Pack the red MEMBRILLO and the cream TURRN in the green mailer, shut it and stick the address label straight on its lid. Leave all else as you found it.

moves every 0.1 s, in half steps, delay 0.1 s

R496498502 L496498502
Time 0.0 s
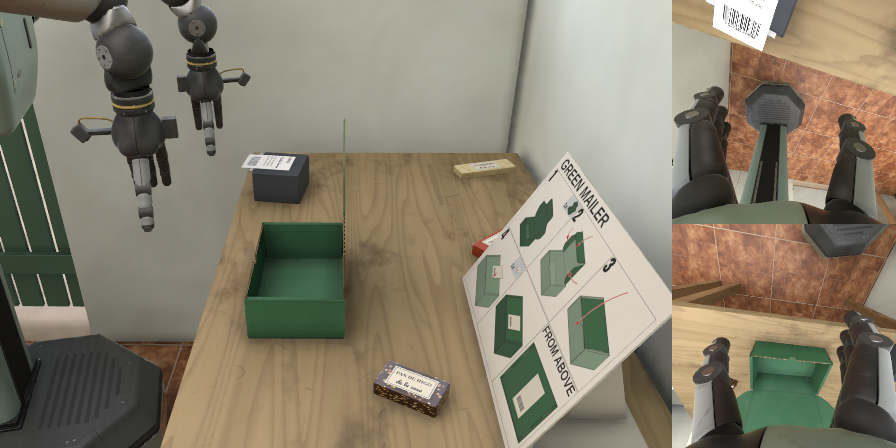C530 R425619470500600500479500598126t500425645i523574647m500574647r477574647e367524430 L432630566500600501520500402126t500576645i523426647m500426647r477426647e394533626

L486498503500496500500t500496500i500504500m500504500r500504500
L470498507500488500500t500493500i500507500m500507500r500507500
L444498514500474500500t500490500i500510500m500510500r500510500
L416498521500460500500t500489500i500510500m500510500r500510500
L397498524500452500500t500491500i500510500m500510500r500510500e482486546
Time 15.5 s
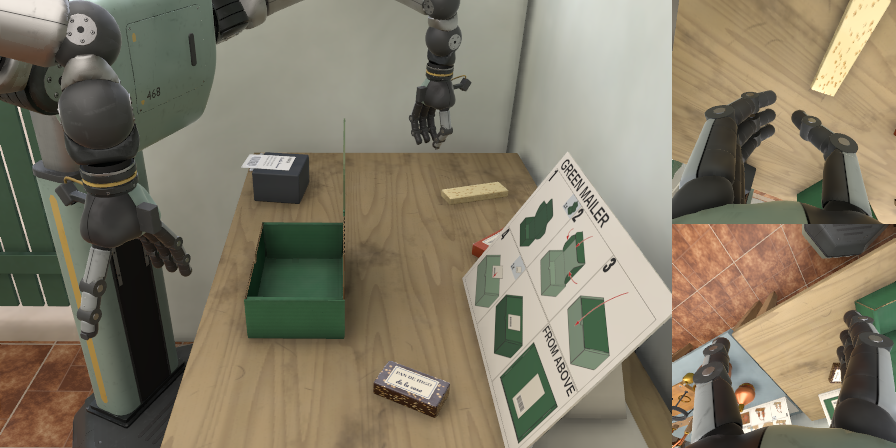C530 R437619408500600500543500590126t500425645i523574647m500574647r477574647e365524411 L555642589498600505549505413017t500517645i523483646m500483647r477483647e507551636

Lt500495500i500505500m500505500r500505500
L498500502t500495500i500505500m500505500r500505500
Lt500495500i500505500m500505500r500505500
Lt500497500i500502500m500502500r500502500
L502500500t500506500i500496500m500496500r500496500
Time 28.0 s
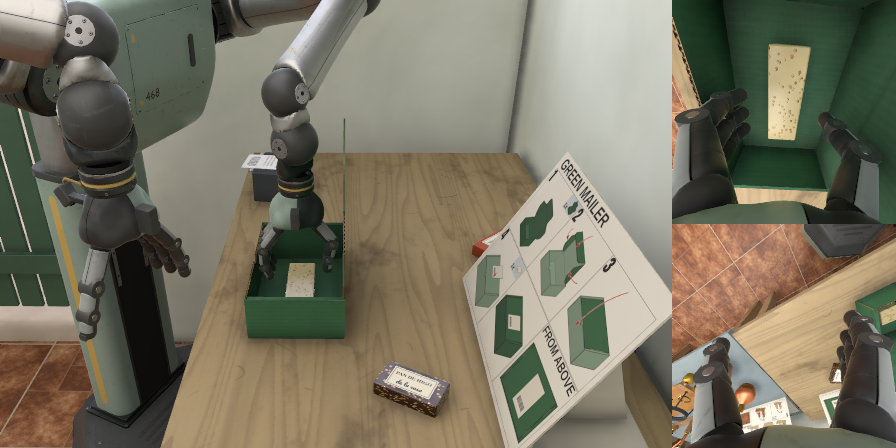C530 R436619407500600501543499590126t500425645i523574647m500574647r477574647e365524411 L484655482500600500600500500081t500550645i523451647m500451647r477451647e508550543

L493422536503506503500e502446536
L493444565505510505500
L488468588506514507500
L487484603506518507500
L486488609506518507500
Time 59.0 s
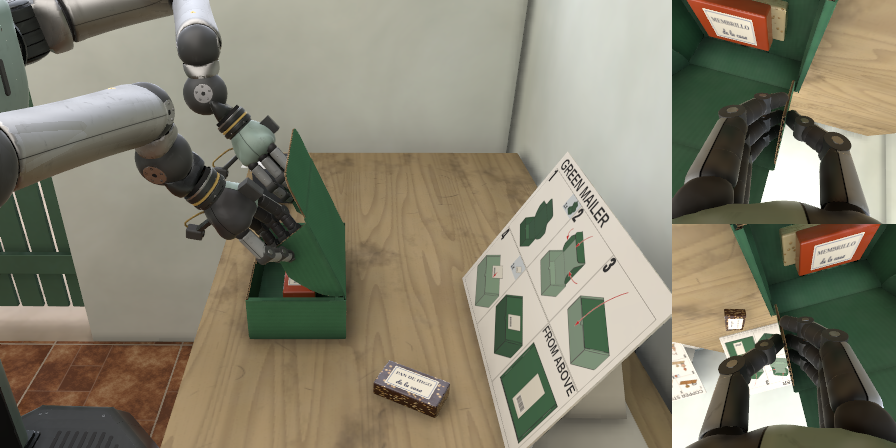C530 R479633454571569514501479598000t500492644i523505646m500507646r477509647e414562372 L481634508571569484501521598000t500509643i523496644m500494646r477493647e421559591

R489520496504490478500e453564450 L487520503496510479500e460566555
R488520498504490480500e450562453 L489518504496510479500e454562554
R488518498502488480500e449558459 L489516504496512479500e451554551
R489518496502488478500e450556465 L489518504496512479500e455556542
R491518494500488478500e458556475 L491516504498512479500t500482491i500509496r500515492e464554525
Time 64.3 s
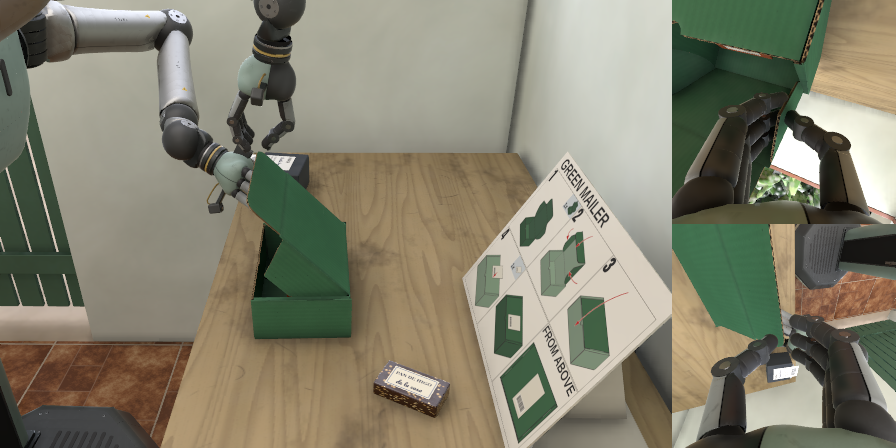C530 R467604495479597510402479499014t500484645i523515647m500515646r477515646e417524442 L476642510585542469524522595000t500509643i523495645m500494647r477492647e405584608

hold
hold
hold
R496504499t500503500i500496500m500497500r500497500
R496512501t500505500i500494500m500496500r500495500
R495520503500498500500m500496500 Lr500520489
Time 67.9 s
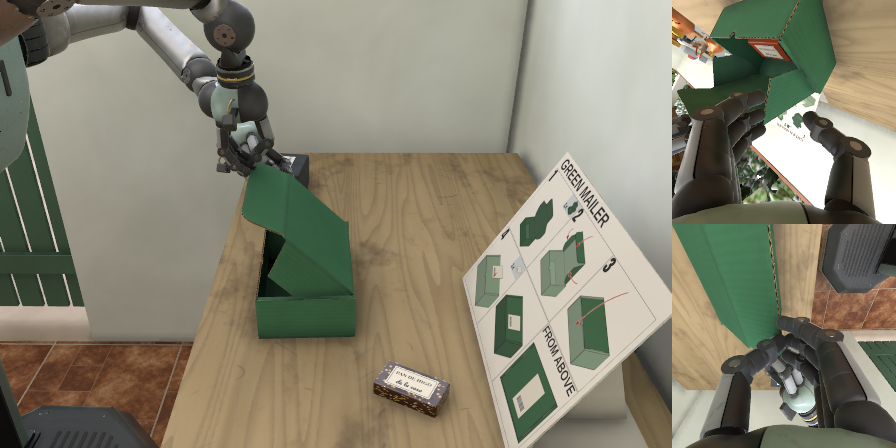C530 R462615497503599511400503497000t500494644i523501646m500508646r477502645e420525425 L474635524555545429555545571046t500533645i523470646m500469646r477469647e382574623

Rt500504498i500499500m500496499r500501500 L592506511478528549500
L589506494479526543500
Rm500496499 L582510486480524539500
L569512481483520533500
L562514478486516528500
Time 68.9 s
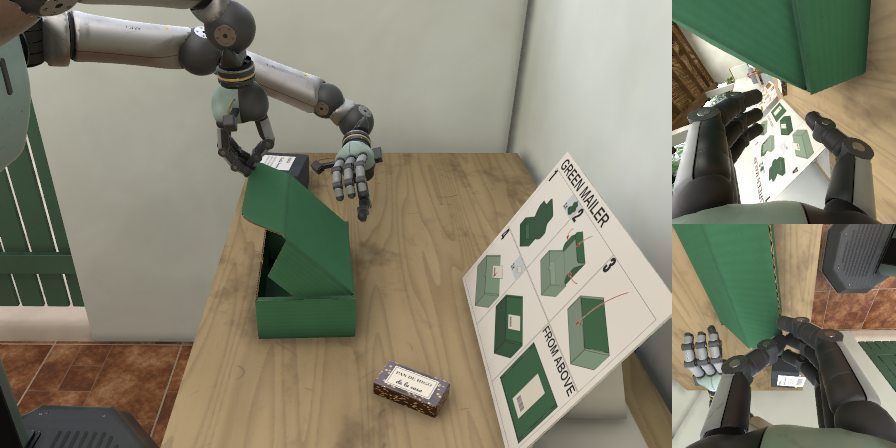C530 R462615496503599511400503497000t500494644i523501646m500508647r477503645e420525425 L510645512498535406533589532050t500535645i523467646m500467646r477467647e427587577

R496500499499500496500 L491516455501498506500
R494504499500500490500 L484506468502496511500
R495510497502500482500 L479500483501494515500
R493518496500500469500 L481498494502494513500
R491526496501500455500 L488496500501496506500
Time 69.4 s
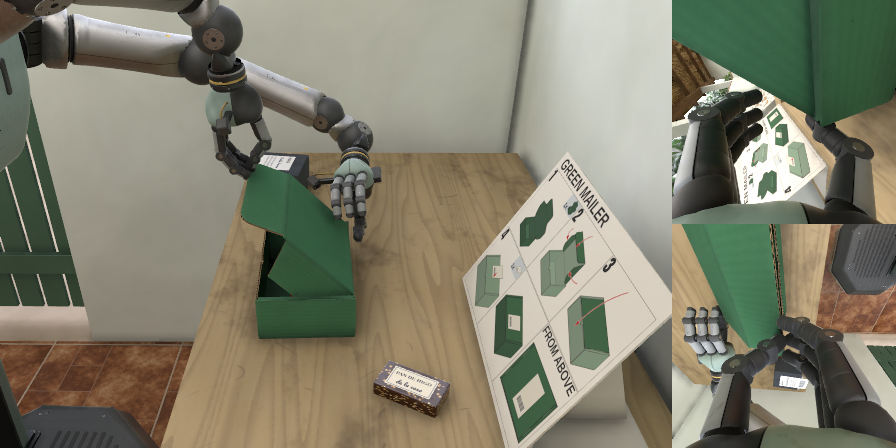C530 R461616496513599511401514497000t500494644i523502646m500508647r477503645e420524423 L508649504498534406523592533050t500535645i523467646m500467646r477467647e429590572

R488532498503500447500 L492498498500500500500
R490534498503500447500
R494538499501500447500 L494500499501502496500
R496538499500500451500e503508554 L494500499499502496500t500499501
R498538500501498455500e505518564 L494500499499502496500
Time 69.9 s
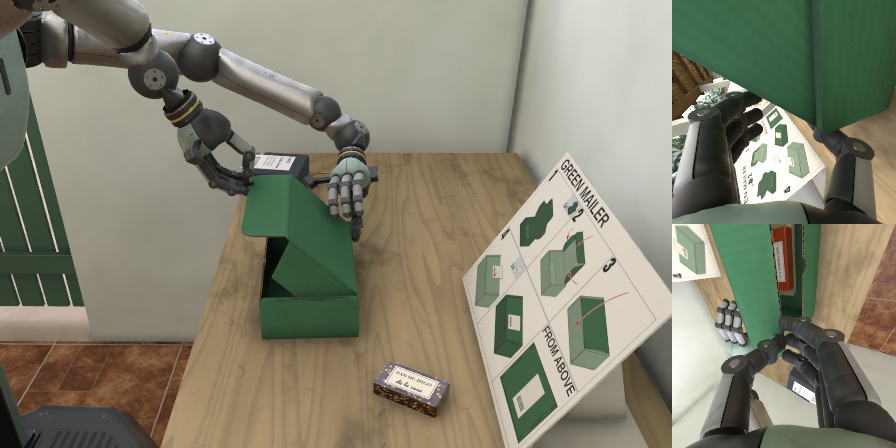C530 R459624496556582512418557497000t500494644i523503646m500508647r477503645e419524425 L507649504498534406524591533051t500536645i523467646m500467646r477467647e428590575

R502536498502498462500e507524565
R504536499502500472500e510530561 L495498497500502498500t500499500
R508534500502500480500e511532547 L495498497501502496500
R510530500501500486500
R510522500500500492500 L495500497500502498500
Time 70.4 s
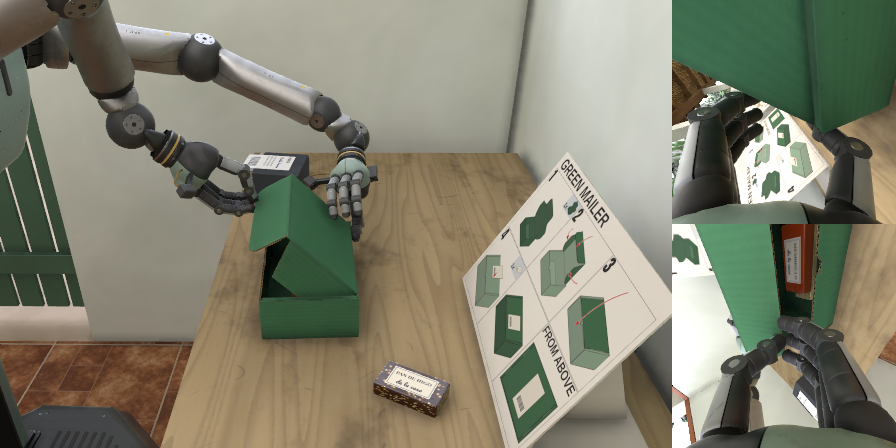C530 R460633496576564513436577498000t500494644i523502646m500508647r477503645e421529441 L507649504498534406528590532050t500535645i523467646m500467646r477467647e428590576

R506514499501500496500
hold
Ri500499499r500499500
R500500498t500505498m500495498
Rt500506498i500498499 Li500501501
Rt500507497r500499500
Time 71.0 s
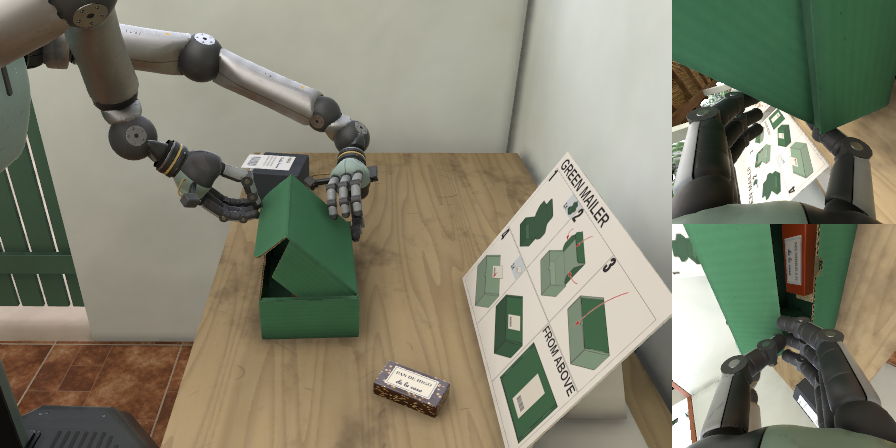C530 R462636496578561513438579498000t500494644i523502646m500508647r477503645e422532444 L507649504498534406528590532050t500534645i523467646m500467646r477467647e428590576

Rt500507497m500494498r500498500
Rt500508496r500498499 Lt500500499i500501500
Rt500509496i500497499m500493497r500498499
R500500498500498500500t500507496i500498498m500494497r500500499
R502502498502496502500t500499499i500505500m500499498r500506501
R505506497505494505500t500490501i500511501m500506499r500514502 L495500497502498502500
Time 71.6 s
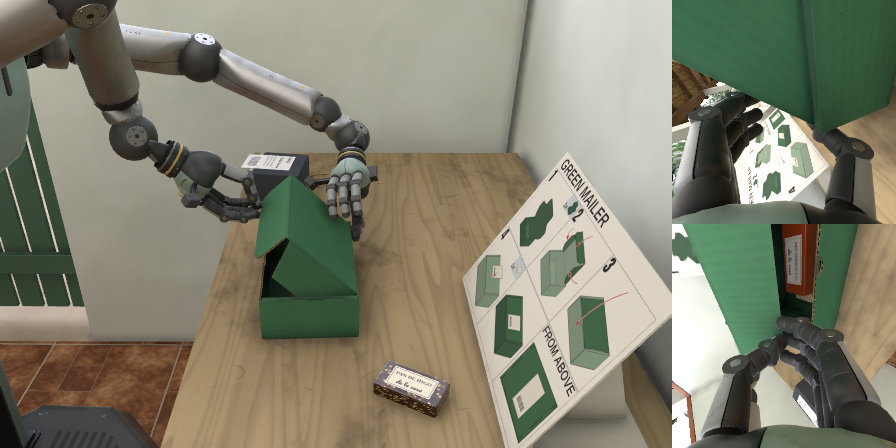C530 R462636496577562514438578498000t500496644i523501645m500509647r477501644e422532444 L506649504498534406528590532050t500535644i523467647m500467646r477467647e428590576

R507510497506492509500t500486502i500515502m500508500r500515502 L495500495501498504500
R509514496508490512500t500485502i500512501 Li500501499
R511518496512488513500t500486502 L493500496500502500500
R511520496512486513500t500488501 L491500496499502494500t500500501
R511520496512486513500t500490501 L488500498500504488500
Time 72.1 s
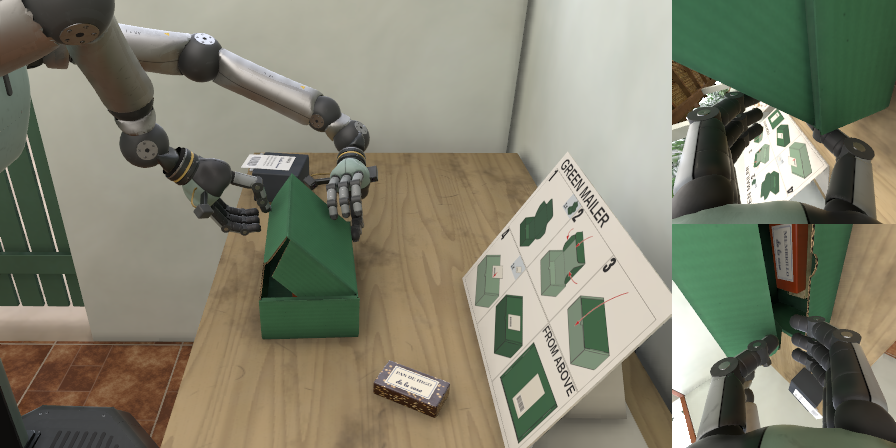C530 R464640496570567525431572498016t500483644i523516646m500517647r477516646e425534430 L506649504498534406527591532050t500535644i523467646m500467646r477467647e428590576

R507518497510490510500t500493501 L488502500500508482500t500499501
R502518498506494509500t500495502 L486504499501510476500
R498522500502496509500 L486506499499510473500i500502500
R496522501501498506500 L485506501500510471500
R492522498501500504500t500497502e509530487 L485508501500512469500i500504500
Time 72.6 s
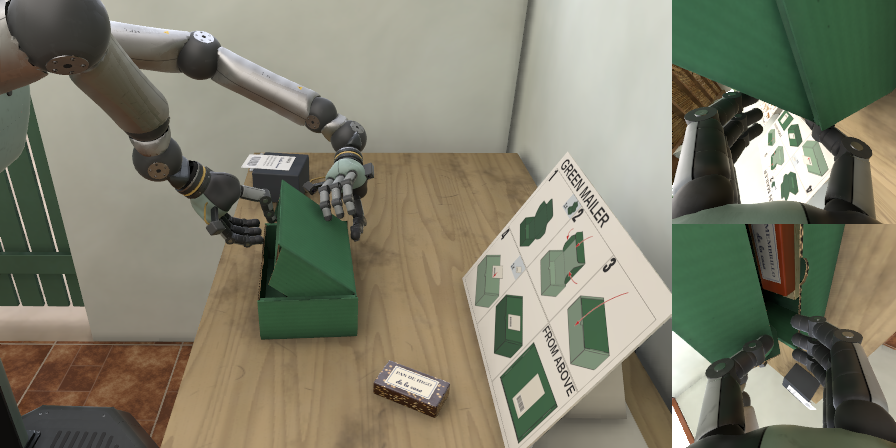C530 R465646496562572533425566497021t500479645i523517646m500517647r477516646e426539418 L505649504499534406546584529050t500534645i523464647m500467646r477467647e427589578

R486520497t500498502e509534484 L487510502501512467500i500506500
R481512492501500504500t500502499i500502501m500498499r500498499e506522483 L487512502501512467500t500501500i500507500
R476494487500500510500t500508497i500502502m500495498r500496499e497498477 L489512504501512467500i500508500
R480470480500500518500t500501500i500503501m500501500r500501500 L491514506500512469500i500509499
R484454470498500530500m500502501r500502501 L493516507500512471500i500511499
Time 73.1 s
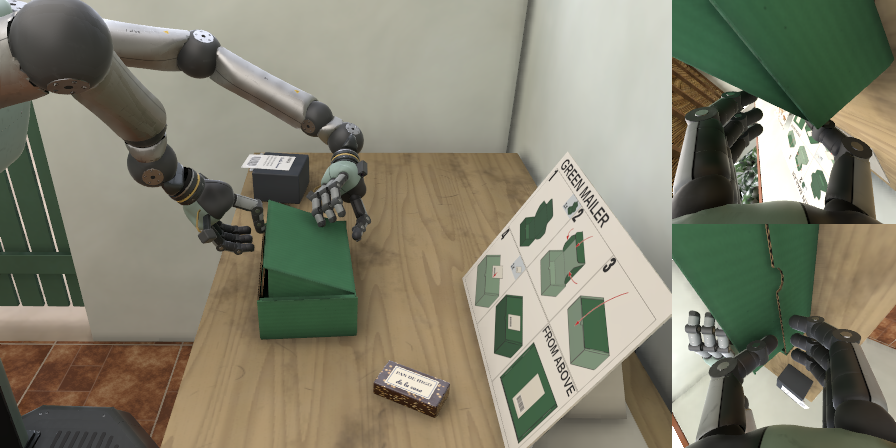C530 R460648494557575533421561497012t500484643i523514646m500514646r477514646e427543414 L503650504499534406570567523050t500535645i523462648m500467646r477467647e426589580

R492448462499500536500i500503501 L495516503501510476500i500511498
R502450460499500535500 L497518504502508480500i500511498
R508456463500500531500 L499516504502504482500i500511498
R508468473499500524500 L500514502500504488500i500512498
R505478485499500514500 L500514502502502492500
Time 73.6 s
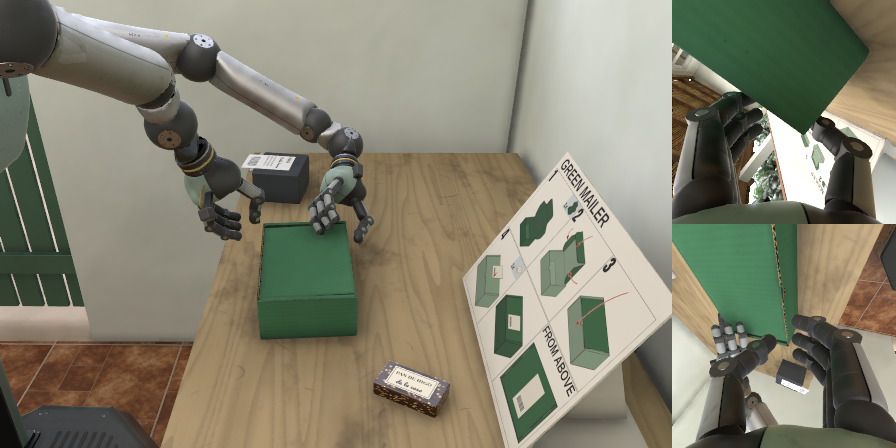C530 R459636485533589532407536497017t500482645i523517647m500517647r477517647e420534399 L503653504498534406583554517050t500535645i523463647m500467646r477467647e426591579

Li500514497
Li500516497
Li500517497
Li500518497
Li500519497
Li500520496
R500500500 Li500521496
Li500522496
Li500522496
Li500523496
Li500524495
R502498500 L497512504t500498500i500512498m500501500r500502500
R512494500497500504500 L499502506t500495500i500503500m500504501r500505500
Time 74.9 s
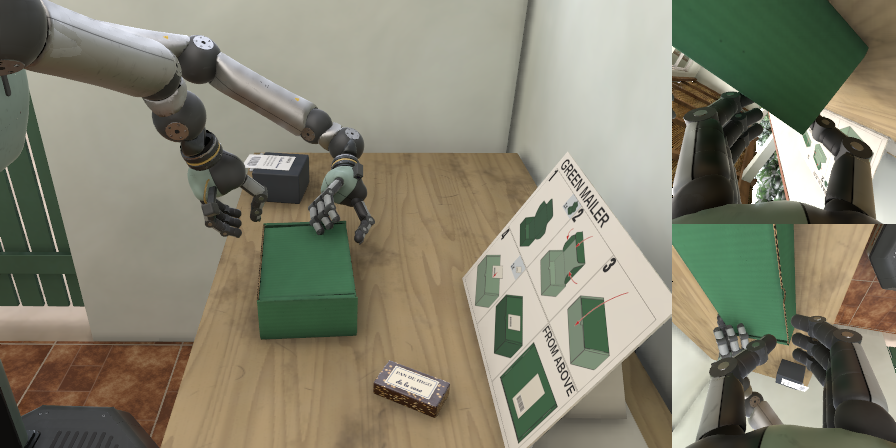C530 R460635483529590532405532497017t500482645i523517647m500517647r477517647e419533398 L503653504498533406583553517050t500535645i523463647m500467646r477467647e426591577

R524486501493500507500 L500488510t500491500i500501500m500508501r500508500
R546476505487498512500e508482553 L499458524t500489500i500500499m500510500r500510500
R564464509482498517500 L494428540t500497499i500503499m500502499r500502499
R576458507478498520500 L478426557498496502500t500490497i500509499m500505498r500505499
R582456507475498521500 L464438568494488511500t500498500i500501501m500501500r500501500
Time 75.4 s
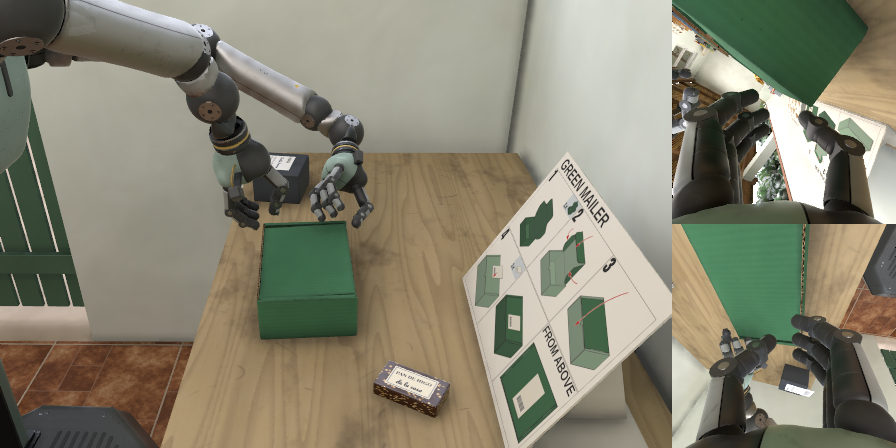C530 R470631484521595524403523493017t500482645i523517647m500517647r477517647e420529407 L504645509499534406584552518033t500526645i523464646m500476647r477476647e425585584

R580460508475498521500 L449458579492480519500t500497501i500502501m500504501r500504501e436472593
R572464509478500520500e501520653 L436476583489474526500t500499501i500503501m500503501
R558468508483500515500e498536640 L427488585487468532500i500508500
R538476506490500508500 L426492585487466532500i500510500
R518488500495500503500 L421494586487464534500t500495499i500502499m500503499r500503499
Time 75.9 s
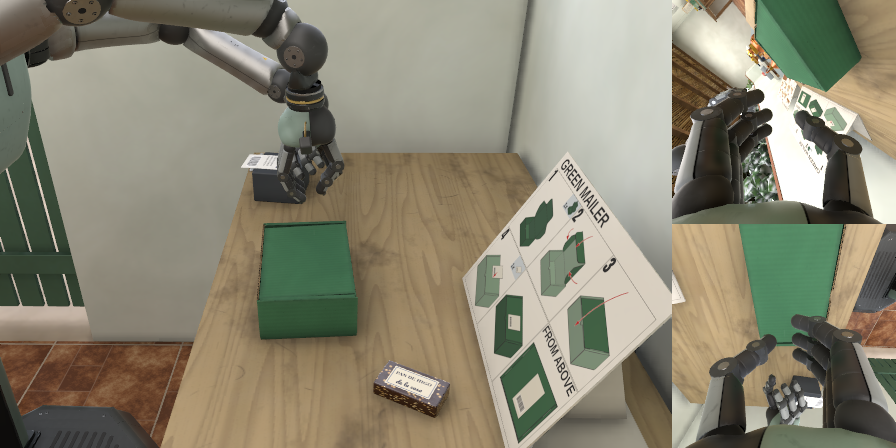C530 R490621486502600503401502488017t500482645i523517647m500517647r477517647e422532443 L490635530513527405567569529026t500522645i523471647m500479647r477479647e405578610

R505492495 L422494584485466534500t500501500i500501500m500500499r500500499
R499498494 L421496586485466534500t500501500i500505500m500500499
L426498585487466532500m500499500r500499500
R498500498500500500500 L425500589487464534500
R498500498 L423500588485464534500i500502500m500500501
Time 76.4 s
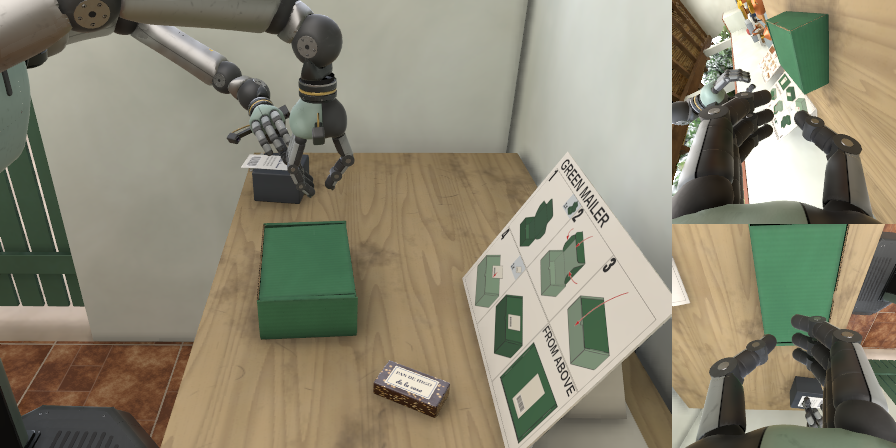C530 R493619486500600500401500488017t500482645i523517647m500517647r477517647e421535449 L469634554537523410530589535024t500522645i523478647m500480646r477480646e371576627

L424502584485466532500
L424506584487466534500
L424508584487464534500e395480497
L424512584485464534500e400484490
L428512583485466532500
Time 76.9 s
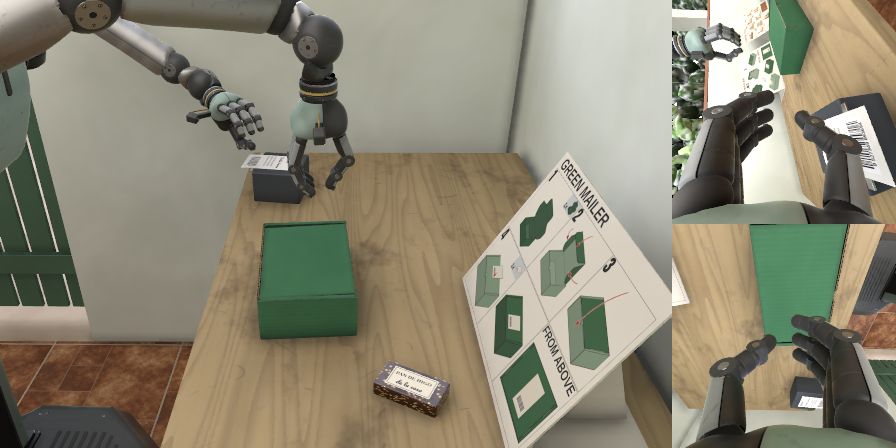C530 R493619486500600500401500488017t500482645i523517647m500517647r477517647e421536450 L449636579559528424488596526024t500522645i523480647m500480647r477480646e339570629

L433512578488468530500
L444514562490474527500
L461508541492482517500
L480504520496492509500
L493502507499498504500
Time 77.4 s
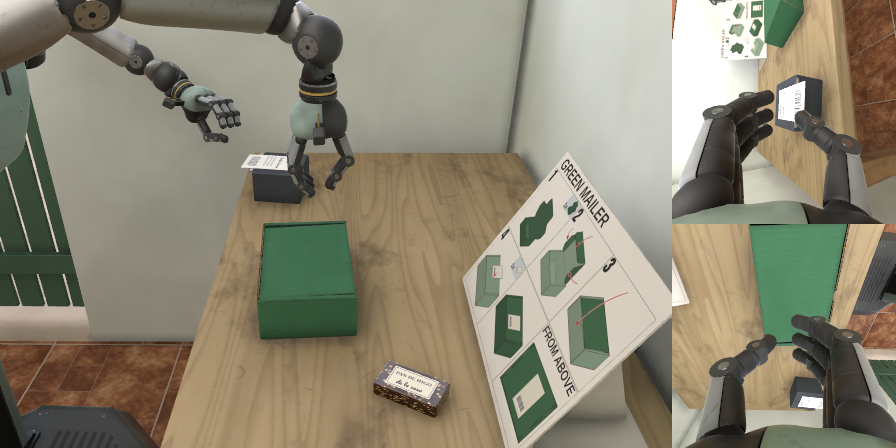C530 R493619486500600500401500488017t500482645i523517647m500517647r477517647e421536450 L433640598570536438460591508024t500522645i523480647m500480647r477480646e320564625

hold
L498498498
hold
hold
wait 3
R495498497 L501496496
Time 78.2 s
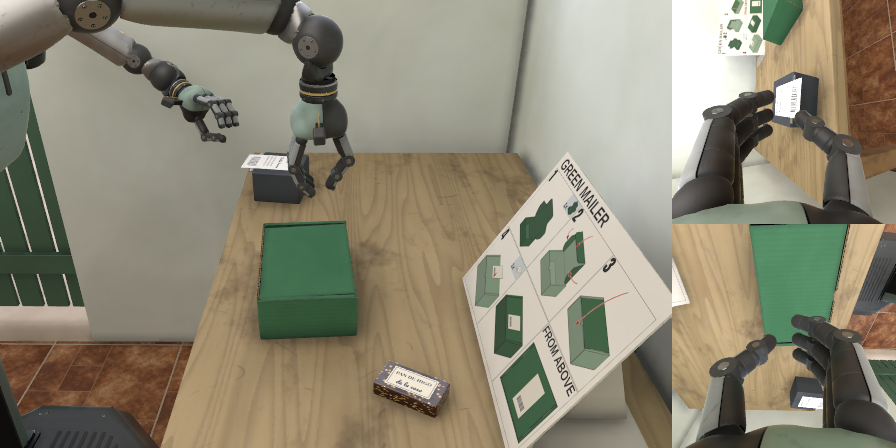C530 R493619486500600500401500488017t500482645i523517647m500517647r477517647e421536450 L432640599570537438458591507024t500522645i523480647m500480647r477480646e319564624

hold
hold
R496498497
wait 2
L501508494499500496500
L507520487498500489500
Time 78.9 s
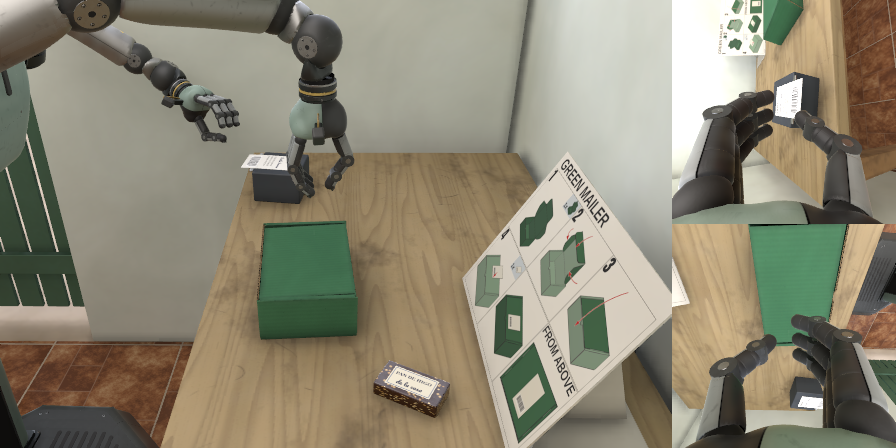C530 R493619486500600500401500488017t500482645i523517647m500517647r477517647e421535449 L433640599570536438459591507024t500522645i523480647m500480647r477480646e320564624

L514534480498498481500
L522550474497498477500
L526552471497500477500
L529544469496500479500
L528526473497498485500e585520513
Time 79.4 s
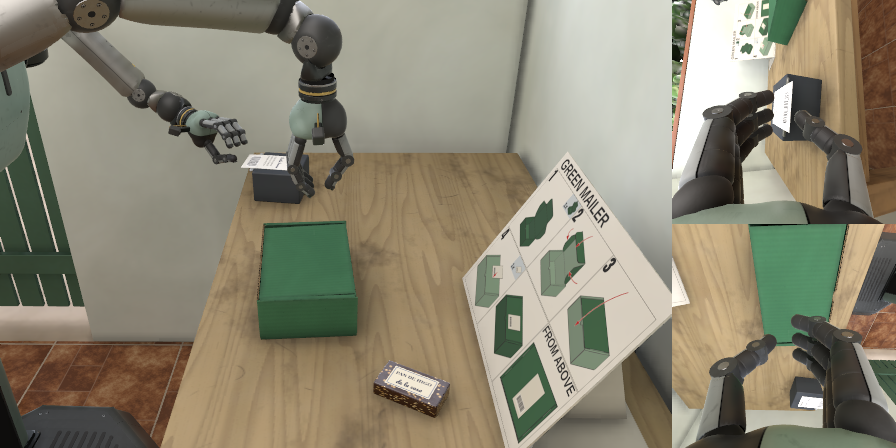C530 R493619486500600500401500488017t500482645i523517647m500517647r477517647e421535450 L438652593575522438475597504024t500522645i523480647m500480647r477480646e331573628

L529510477e574506507
L524502482e550500504
L517498485e536500501
L510500492
hold
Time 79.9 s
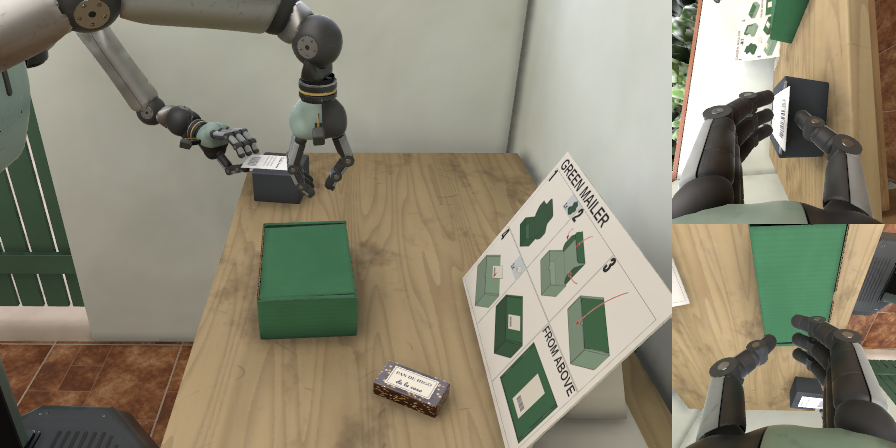C530 R493619486500600500401500488017t500482645i523517647m500517647r477517647e421535449 L445654588576518438480598503024t500522645i523480647m500480647r477480646e347576630

L498498498
hold
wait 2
Lt500496502m500503501
Lt500491498m500507498
Lt500490498m500507498
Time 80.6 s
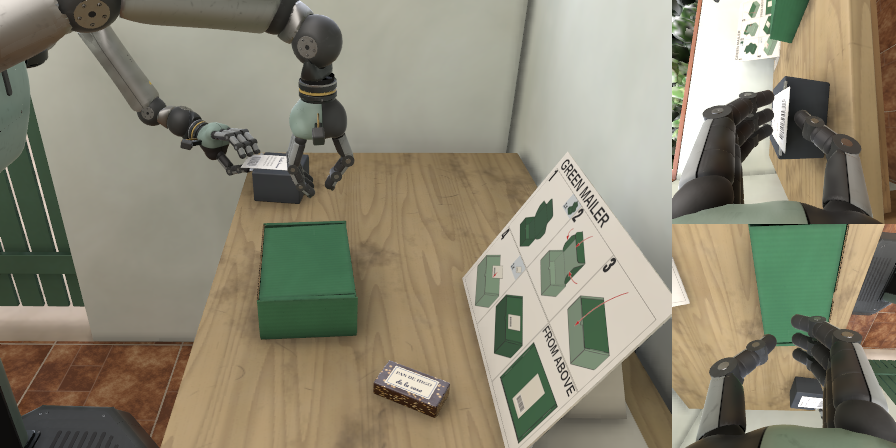C530 R493619486500600500401500488017t500482645i523517647m500517647r477517647e421535449 L446654588577518438480598503022t500521646i523480647m500481647r477480646e348576630

Lt500489497m500507498
Lt500490497m500507497
Lt500491497m500507497
Lt500491497m500507497
Lt500492497m500507497
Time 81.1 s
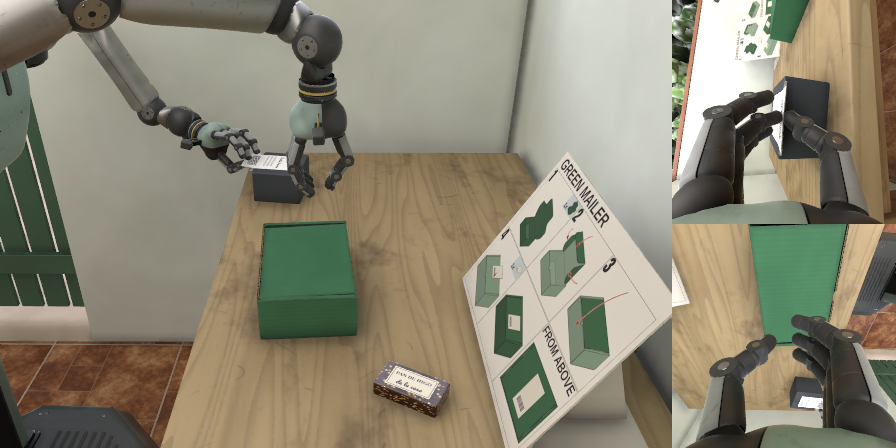C530 R493619486500600500401500488017t500482645i523517647m500517647r477517647e421535449 L446654588577518438480598503000t500507642i523480647m500491643r477480646e348576630

Lt500492498
hold
Lt500492498
Lt500491497
L498496498t500490495
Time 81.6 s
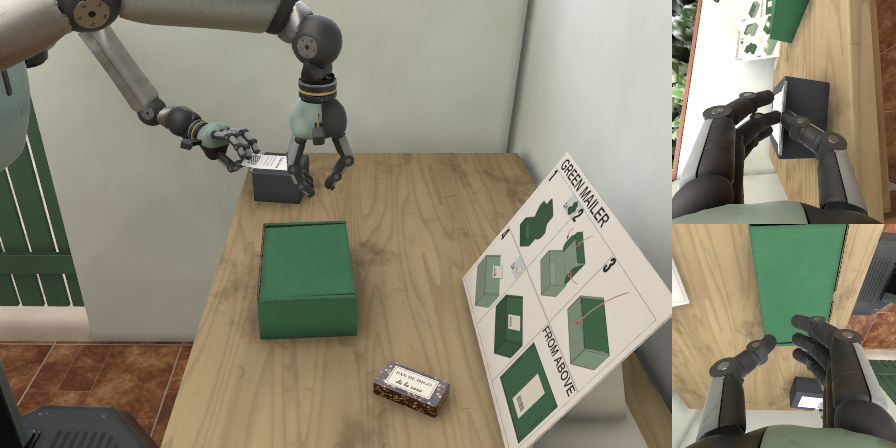C530 R493619486500600500401500488017t500482645i523517647m500517647r477517647e421535449 L445654588577518438480598503000t500504643i523480647m500490644r477480646e348576630

L498492498t500489493
L494484499
L485468501e465486501
L475452503e449476498
L465434503e436464493
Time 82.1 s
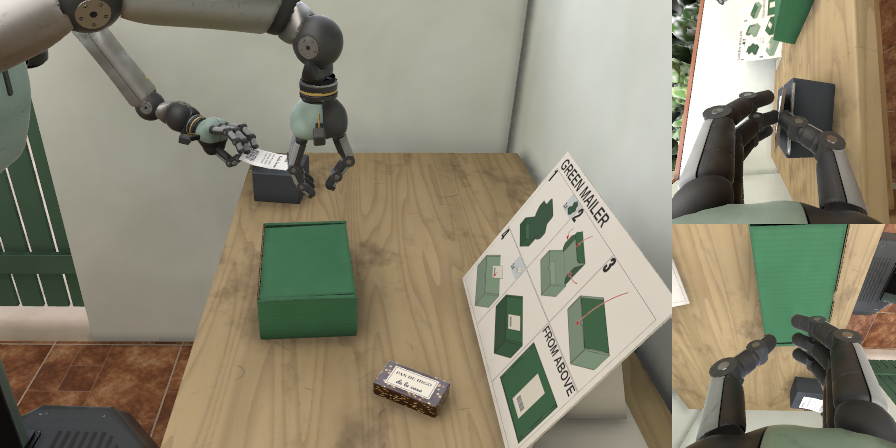C530 R493619486500600500401500488017t500482645i523517647m500517647r477517647e421535449 L444650588577518438479598503000t500501641i523480647m500489644r477480646e343574630

L464424499
L477430481502498500500
L500444459500496500500
L526466434500492502500
L548484416500488502500
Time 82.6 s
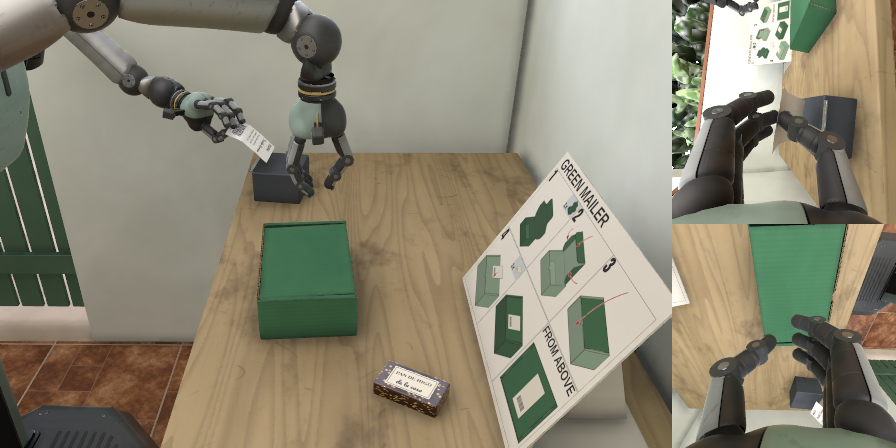C530 R493619486500600500401500488017t500482645i523517647m500517647r477517647e421535450 L440634583578518441479598502000t500501641i523480647m500488644r477480646e327565627

L558490404500486500500
L561492402500486500500
L561492400500486502500
L559492402502486502500
L557492399502486502500
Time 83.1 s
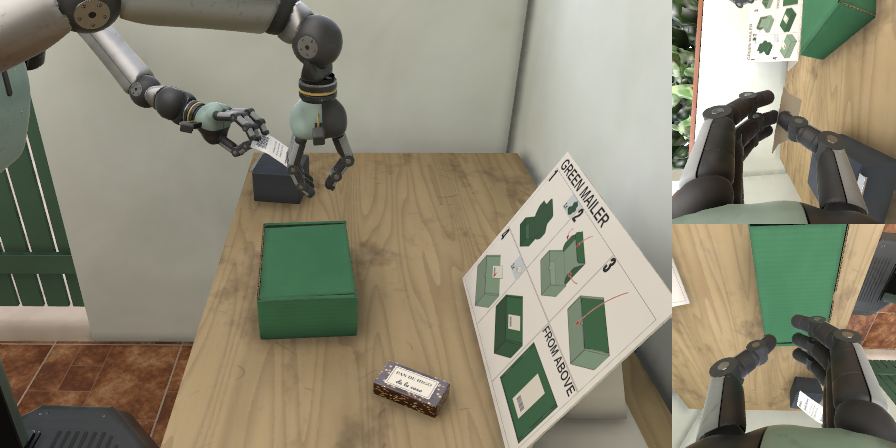C530 R493619486500600500401500488017t500482645i523517647m500517647r477517647e421535450 L457632558585520451477597499000t500501641i523480647m500488644r477480646e344571630

L554492397500488502500
L542496394500490502500e628538473
L531498390500494502500e628534463
L524498384500498502500
L517500387499498504500
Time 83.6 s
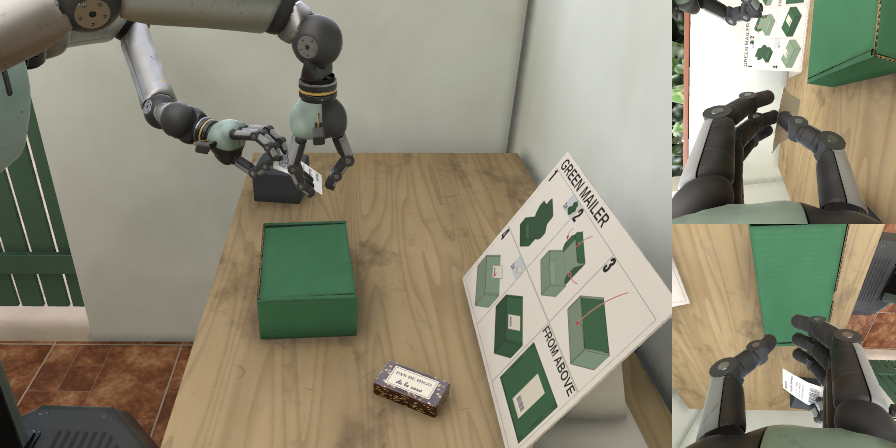C530 R493619486500600500401500488017t500482645i523517647m500517647r477517647e421535449 L470631530588522458475597498000t500501641i523480647m500488644r477480646e377581625

L514500382501498504500
L514500382501500504500e603536423
L511500384499500504500e596528418
L511498384e588530410
L509500387500500502500e576528409
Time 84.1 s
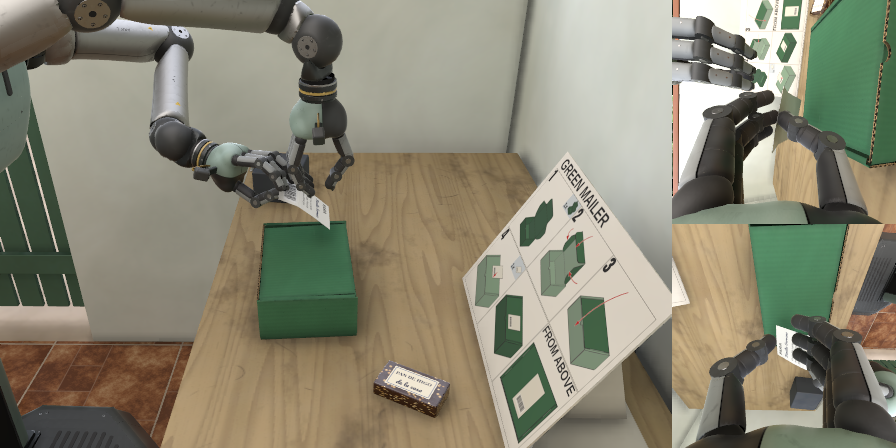C530 R493619486500600500401500488017t500482645i523517647m500517647r477517647e421535450 L474632498587525458471596497000t500501641i523480647m500488644r477480646e405591606

L508500400
L504498421500500502500
L500500449
L499498475
hold
